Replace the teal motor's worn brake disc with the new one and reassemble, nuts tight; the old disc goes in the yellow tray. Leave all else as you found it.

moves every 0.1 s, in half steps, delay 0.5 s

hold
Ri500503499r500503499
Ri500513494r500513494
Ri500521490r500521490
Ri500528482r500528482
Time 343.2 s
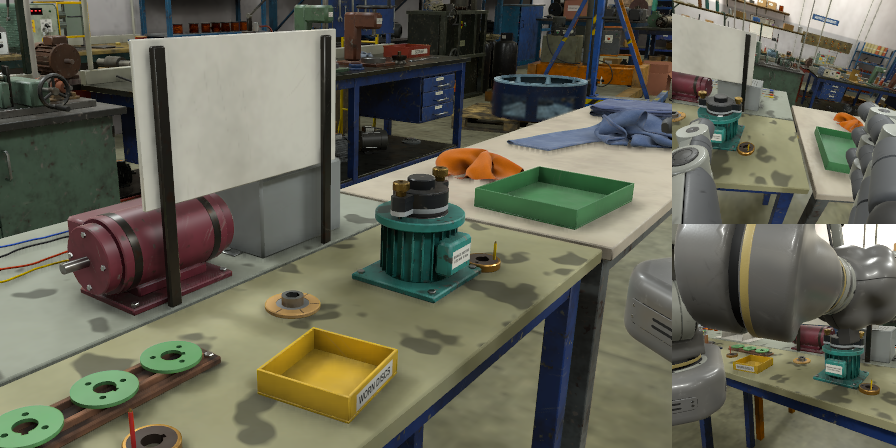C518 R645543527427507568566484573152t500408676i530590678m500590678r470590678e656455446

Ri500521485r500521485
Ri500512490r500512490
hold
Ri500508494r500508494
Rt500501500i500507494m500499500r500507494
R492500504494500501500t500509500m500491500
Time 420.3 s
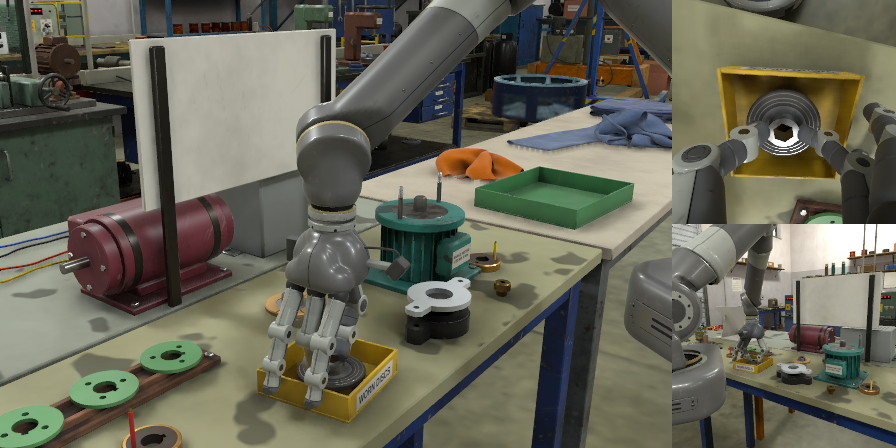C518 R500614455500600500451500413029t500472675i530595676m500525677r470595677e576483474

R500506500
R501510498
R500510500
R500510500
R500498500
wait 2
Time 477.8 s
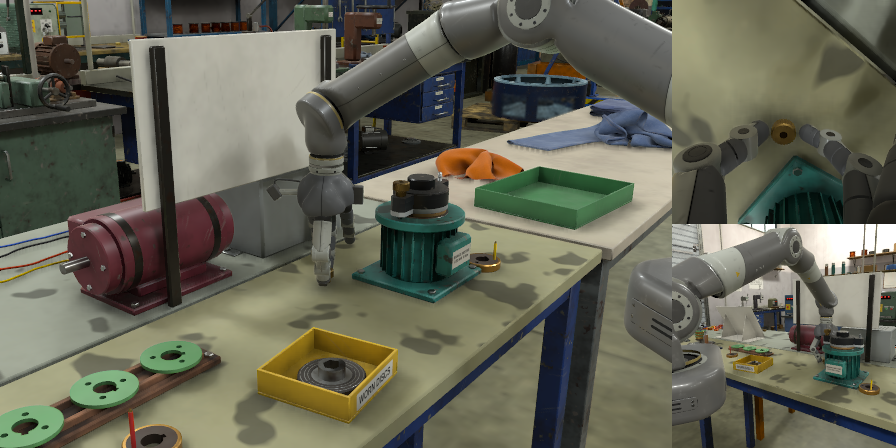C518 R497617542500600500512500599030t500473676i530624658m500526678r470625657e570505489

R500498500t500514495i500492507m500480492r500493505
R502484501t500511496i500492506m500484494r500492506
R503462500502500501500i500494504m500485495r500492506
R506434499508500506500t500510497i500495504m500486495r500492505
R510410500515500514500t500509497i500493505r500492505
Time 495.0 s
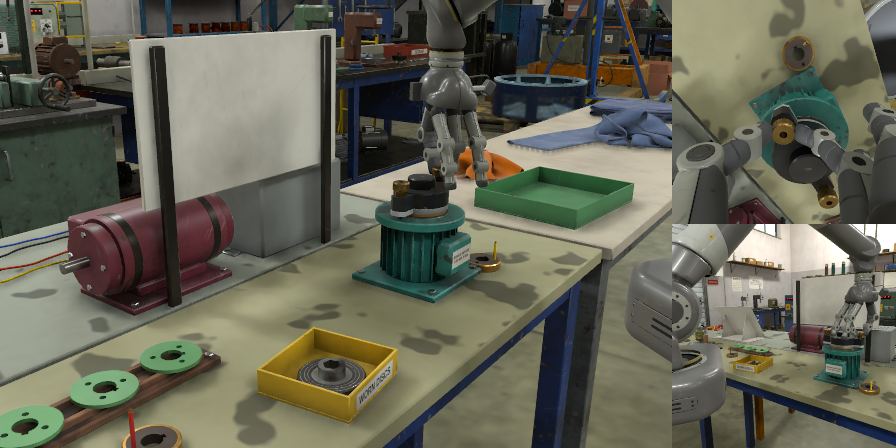C518 R549574561500600499527499404021t500476675i530595677m500520677r470596676e591474477

R500500500502520501500
Re484506491
R502500501500502500500
hold
Rt500523490m500465483r500499500
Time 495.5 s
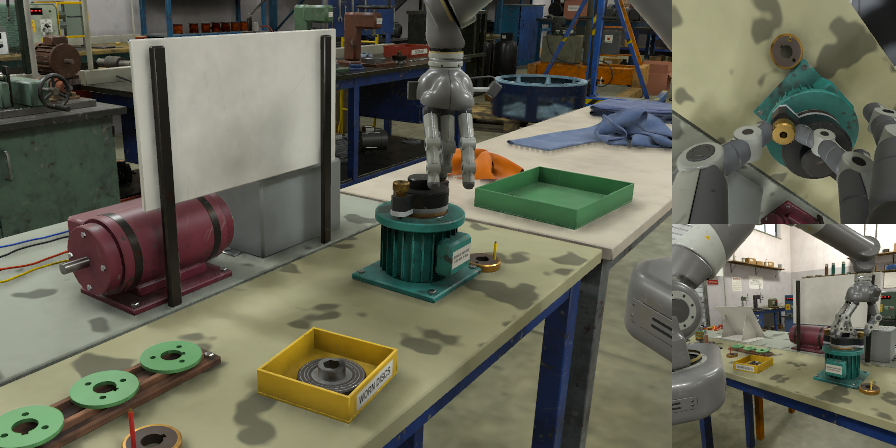C518 R549574561500600499499499400021t500476675i530595677m500520677r470596676e578479471

Rt500509497m500485495
R500500500500500500500t500499500m500500501r500501500e492504494
R500500500500498500500t500498500m500502500r500501500e488506493
R500500500501492498500t500497500m500503500e492504494
R500500500500460500500t500496500m500503499e506496502
R500500500500426500500
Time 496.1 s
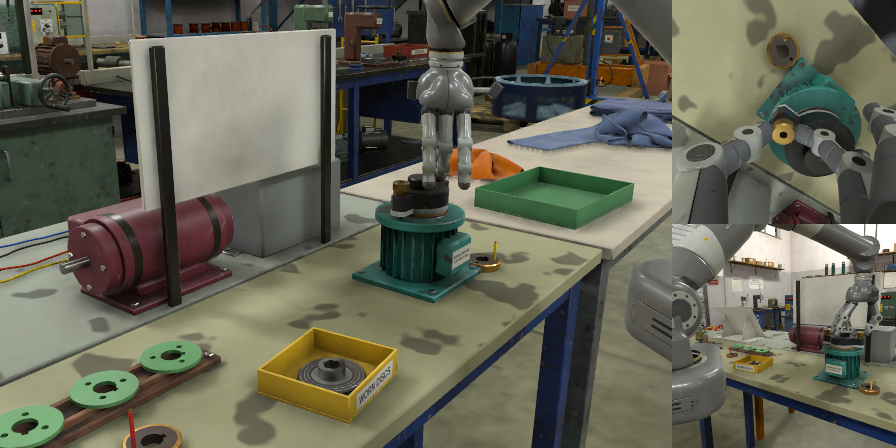C518 R549574561500600500497500400021t500476675i530595677m500521677r470595676e577480470

R502498501500412500500m500502500
R502498501500408500500i500514493m500503500r500513493
R500498500500408500500t500499500i500517491r500520488
R500498500499408502500i500521487m500503500r500520487
R500498500499408502500i500518487m500502501r500516488
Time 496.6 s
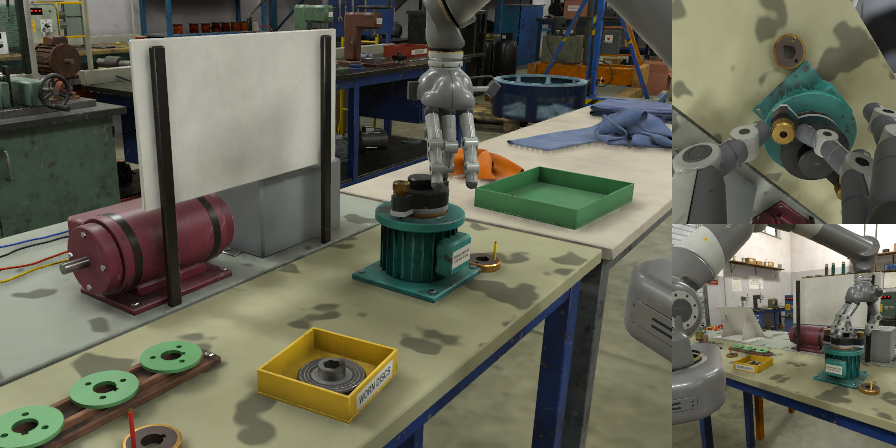C518 R549574561500600500527500404030t500471675i530595677m500525677r470596676e577479470

R502500501500410500500t500499501i500512491r500511491
R500500500500410500500i500508493
R500500500500408500500i500504496
R503502502499408502500r500502498
R504502501499414502500i500503497
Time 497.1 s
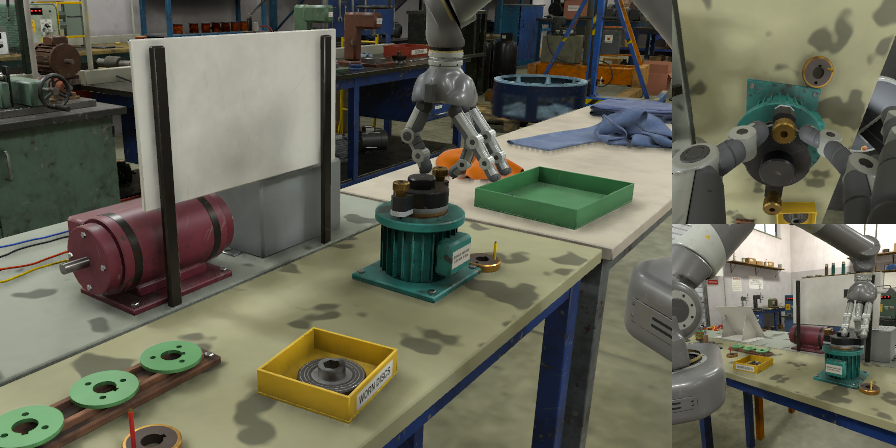C518 R549574561500600500592500461035t500470675i530616665m500528678r470617664e584476473

R502500501500444500500i500503497
Ri500503497
R500500500500498500500i500503497
Ri500503497
Rt500504500i500506494m500496500
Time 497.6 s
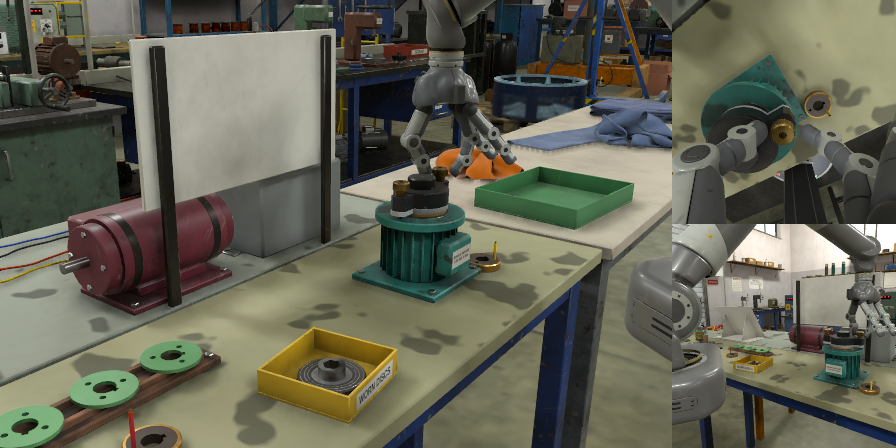C518 R550574561500600500587500550037t500469676i530620661m500529678r470624657e590475477

Rt500506500i500507494m500494500
hold
Rt500506500m500494500
Rt500500499m500494500
Rt500507498i500500499m500491497r500498502
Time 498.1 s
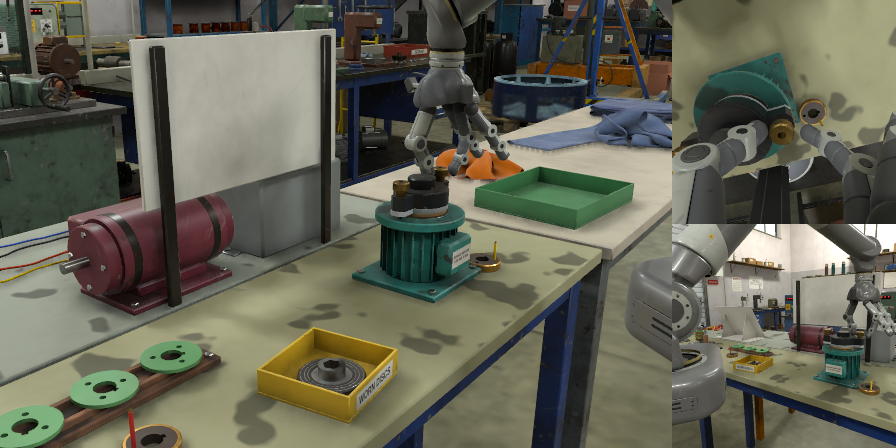C518 R550574561500600500585500553034t500470676i530618663m500527678r470624657e591475477

Rt500518493i500497503m500475489r500494505
Rt500529487i500493506m500462479r500493506
R500500500500504500500t500530486i500492506m500461478r500492506
R500498500500540500500t500531486i500491507m500460478r500492506
R498496499500578500500t500531486i500492506m500458477r500492506
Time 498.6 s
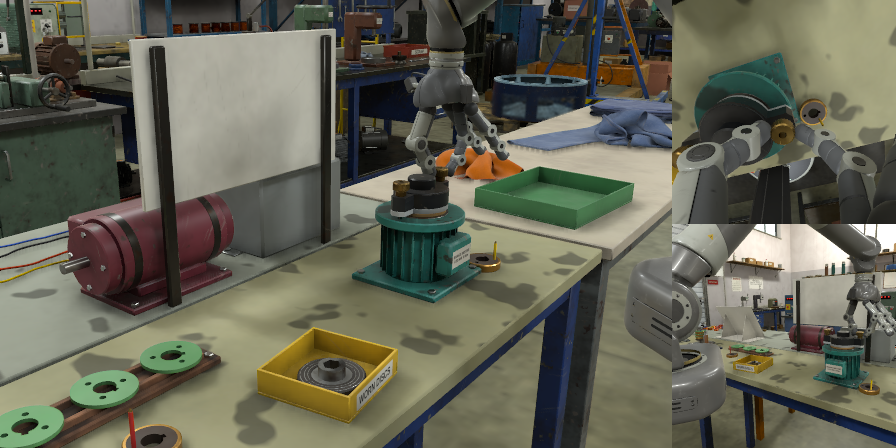C518 R550574561500600500585500553025t500473676i530624658m500521679r470624657e591474477

R498496499502564501500i500492505m500458476r500492505
R498496499502526501500i500495504r500492505
Ri500496503r500492505
Ri500495503r500492505
Ri500498501m500458477r500492505
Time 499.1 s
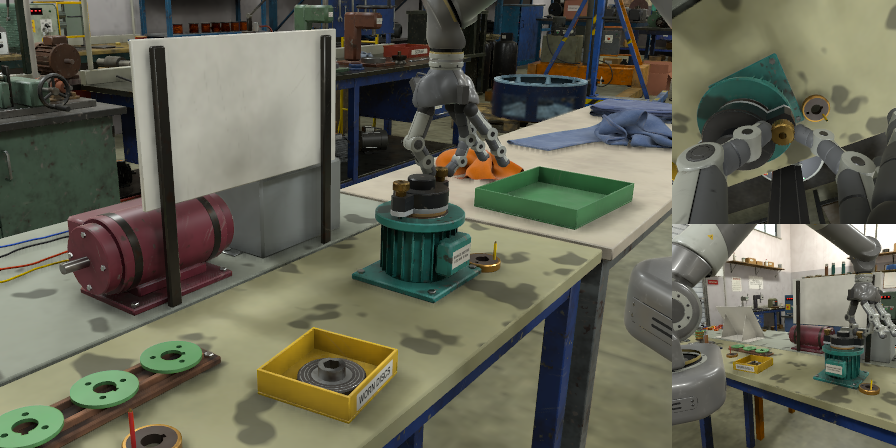C518 R550575561500600500598500520021t500476675i530612668m500520677r470612667e589475476

Rt500529487i500500499r500492504
R500496500500512500500i500499500m500459477
R500496500500530500500i500496502
R500496500499538502500i500493503r500497501
R500496500499524502500
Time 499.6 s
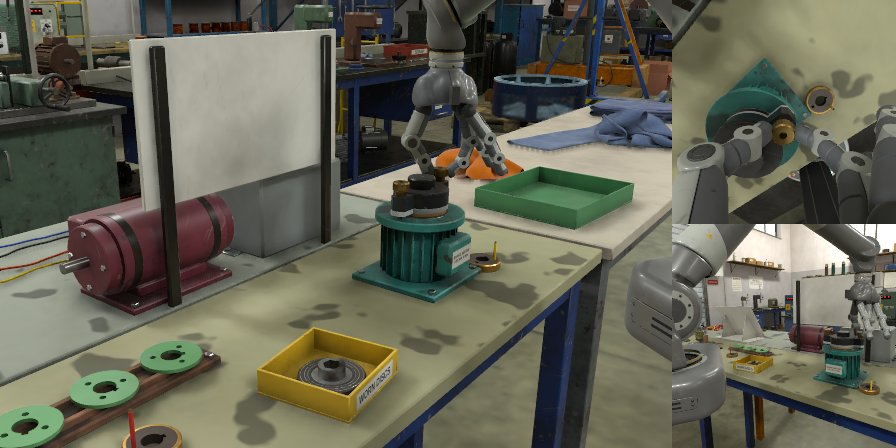C518 R549575561500600500599500515021t500476675i530604672m500520677r470601674e588475475

Ri500495502
R498496499500504500500i500496502
hold
hold
R500496500500550500500
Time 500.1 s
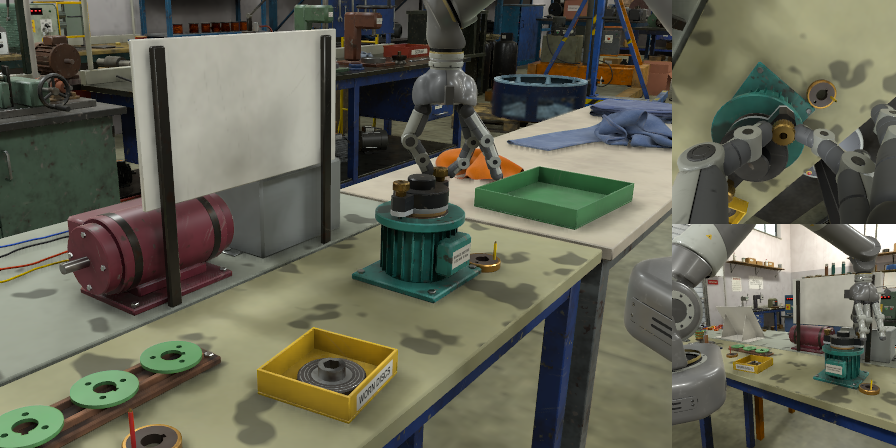C518 R549574561500600500600500497021t500476675i530599674m500520677r470595676e587475475

R500496500500588500500
R500496500500564500500
R498498496499524502500
hold
Rt500527488m500460478
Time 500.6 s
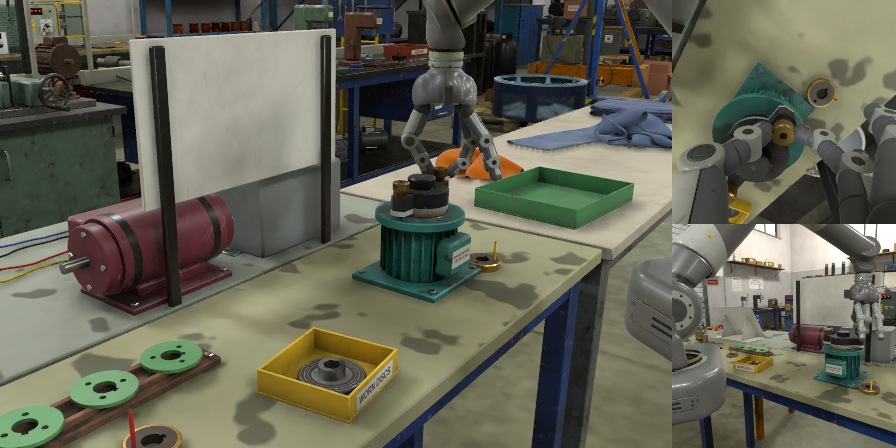C518 R549575561500600500598500482021t500476675i530595676m500520677r470594676e586476474

R501498498500500500500
hold
R500498497
hold
R501500498
hold
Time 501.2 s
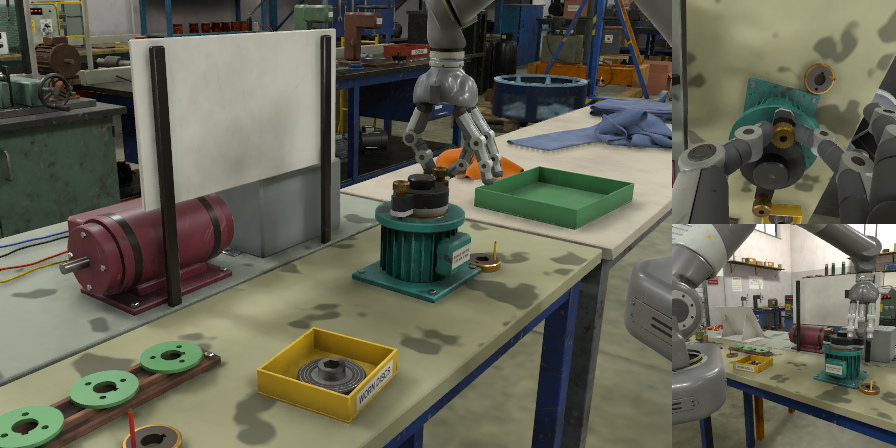C518 R550574562500600500590500455020t500477675i530595676m500520677r470594676e584477474

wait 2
R500498497t500525489m500462480
R499498494t500512496m500481493
R496498492500500500500t500499500m500499500
R496498492499496502500t500498500m500501500
R496500492499492502500t500498500m500502500
R498500493500478500500t500497499m500503499
R498500496500464500500t500495500i500510495m500506500r500510495
R500500500500474500500t500494500i500519490m500506500r500519489
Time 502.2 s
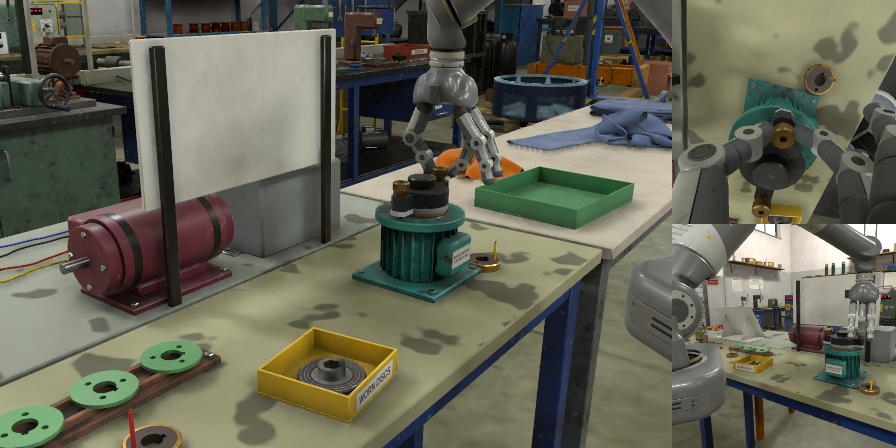C518 R550574562501600500590500456021t500476676i530595676m500521678r470594676e584476473

Rt500496500i500520488m500505500r500520489
Rt500498500i500516489m500502500r500519487
Rr500513490
Rt500503500i500511490m500496500r500510492
Rt500511500m500489500
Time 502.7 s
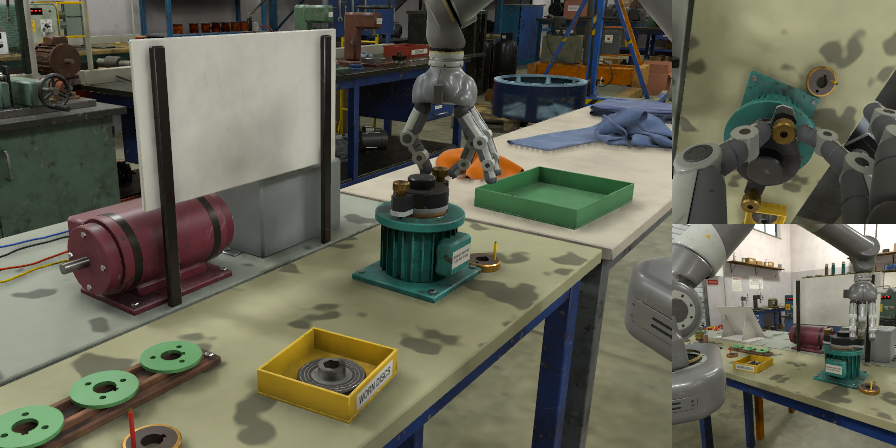C518 R549574561500600500596500473031t500472675i530599674m500526678r470598674e585476474

Rt500507499i500509493m500489497r500501500
Rt500501500i500508493m500498500r500500499
Rt500504499i500506495m500492498r500499500
Rt500516495i500499500m500475491r500497503
Rt500527489i500493506m500460480r500494505
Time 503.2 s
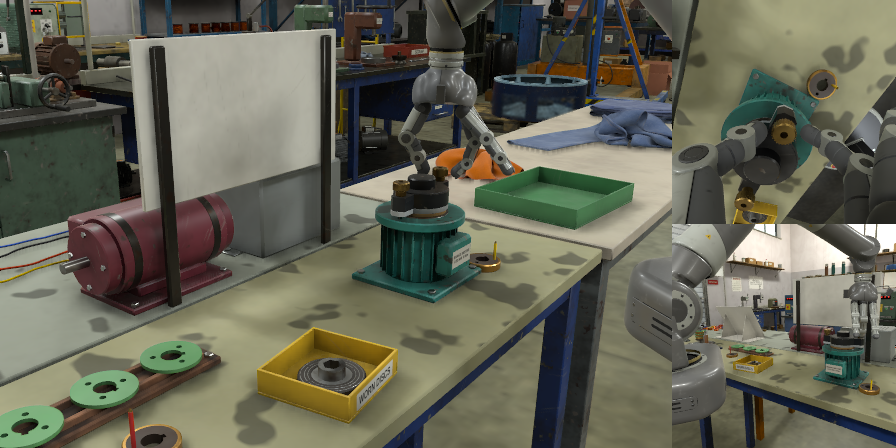C518 R549574561500600500597500475032t500471675i530617664m500526678r470625657e585476474

R500500500t500530486m500456475r500492506
R500500500500504500500t500530486i500492506r500491507
R500498500500522500500i500492506r500493505
R500496500500538500500i500492506r500497502
R501498498500528500500i500492505r500499501
